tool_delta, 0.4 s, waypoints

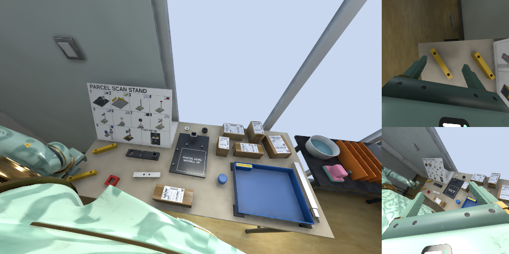R 303 125 122, -64 45 63, 77 32 56, 110. L -484 511 208, -43 88 21, 42 0 91, 87. Base. Head 22 49. Camera 593, 0 76 65, 100 0 0

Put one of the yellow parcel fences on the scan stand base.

R500500501500500500500 L495499504517507470471 B500500500 E499499
